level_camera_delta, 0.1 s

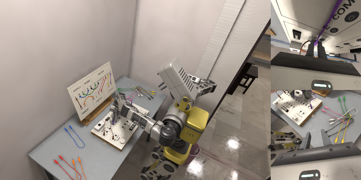R 350 942 1214, -71 66 -26, -34 0 94, 36. L -48 1070 877, -19 77 -60, 95 0 -31, 13. Base. Camera 1960, 8 63 77, 99 -12 0

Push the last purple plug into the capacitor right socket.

R500500500 L500500500500500500487
